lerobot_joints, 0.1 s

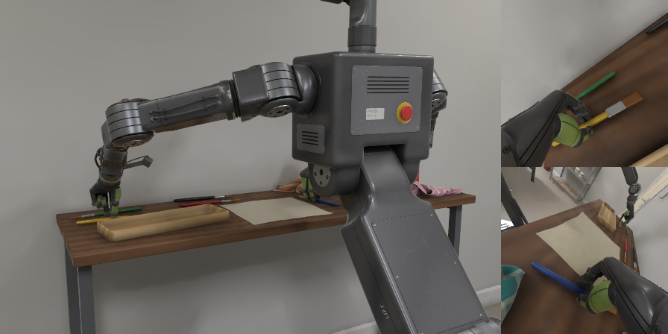R joints 52 43 -61 77 100 -73 -74, 481 -199 15, -1 0 -100, -9 100 0, 8, tips 15 34 124, 24 56 126, 6 57 125, -10 40 60, -21 39 54. L joints 62 65 -82 72 71 -35 21, 559 476 15, 0 0 -100, -100 -9 0, 8, tips 15 -34 124, 23 -57 125, 7 -58 125, -10 -40 60, -21 -39 54. Torso joints 405. Base. Camera -835 729 376, 88 -45 -16, -46 -89 0
{"right_j1.pos": 52.4, "right_j2.pos": 43.2, "right_j3.pos": -60.8, "right_j4.pos": 77.1, "right_j5.pos": 99.6, "right_j6.pos": -73.2, "right_j7.pos": -74.2, "right_grip.pos": 8, "right_thumb_x.pos": 14.6, "right_thumb_y.pos": 34.0, "right_thumb_z.pos": 124.5, "right_index_x.pos": 23.8, "right_index_y.pos": 56.5, "right_index_z.pos": 125.9, "right_middle_x.pos": 6.5, "right_middle_y.pos": 57.2, "right_middle_z.pos": 125.1, "right_ring_x.pos": -9.7, "right_ring_y.pos": 39.8, "right_ring_z.pos": 59.6, "right_little_x.pos": -21.0, "right_little_y.pos": 39.4, "right_little_z.pos": 53.7, "left_j1.pos": 62.0, "left_j2.pos": 64.5, "left_j3.pos": -81.6, "left_j4.pos": 71.7, "left_j5.pos": 71.0, "left_j6.pos": -34.5, "left_j7.pos": 20.7, "left_grip.pos": 9, "left_thumb_x.pos": 15.0, "left_thumb_y.pos": -33.8, "left_thumb_z.pos": 124.0, "left_index_x.pos": 23.3, "left_index_y.pos": -56.5, "left_index_z.pos": 125.3, "left_middle_x.pos": 6.7, "left_middle_y.pos": -57.9, "left_middle_z.pos": 124.9, "left_ring_x.pos": -9.7, "left_ring_y.pos": -39.9, "left_ring_z.pos": 59.6, "left_little_x.pos": -21.0, "left_little_y.pos": -39.2, "left_little_z.pos": 54.1, "t1.pos": 404.8, "forward.pos": 0.0, "left.pos": 0.0, "turn_left.pos": 0.0}

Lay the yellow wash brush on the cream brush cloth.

{"right_j1.pos": 52.5, "right_j2.pos": 43.2, "right_j3.pos": -60.7, "right_j4.pos": 77.1, "right_j5.pos": 99.6, "right_j6.pos": -73.3, "right_j7.pos": -74.2, "right_grip.pos": 0, "right_thumb_x.pos": 16.0, "right_thumb_y.pos": 48.5, "right_thumb_z.pos": 119.8, "right_index_x.pos": 22.1, "right_index_y.pos": 48.6, "right_index_z.pos": 123.1, "right_middle_x.pos": 6.0, "right_middle_y.pos": 51.2, "right_middle_z.pos": 122.4, "right_ring_x.pos": -9.8, "right_ring_y.pos": 40.0, "right_ring_z.pos": 58.2, "right_little_x.pos": -20.6, "right_little_y.pos": 39.6, "right_little_z.pos": 52.7, "left_j1.pos": 62.0, "left_j2.pos": 64.7, "left_j3.pos": -81.6, "left_j4.pos": 71.8, "left_j5.pos": 71.1, "left_j6.pos": -34.6, "left_j7.pos": 20.7, "left_grip.pos": 0, "left_thumb_x.pos": 16.9, "left_thumb_y.pos": -45.9, "left_thumb_z.pos": 120.0, "left_index_x.pos": 22.0, "left_index_y.pos": -49.6, "left_index_z.pos": 122.7, "left_middle_x.pos": 6.0, "left_middle_y.pos": -53.0, "left_middle_z.pos": 123.2, "left_ring_x.pos": -9.7, "left_ring_y.pos": -41.0, "left_ring_z.pos": 57.5, "left_little_x.pos": -20.6, "left_little_y.pos": -39.1, "left_little_z.pos": 52.6, "t1.pos": 404.8, "forward.pos": 0.0, "left.pos": 0.0, "turn_left.pos": 0.0}
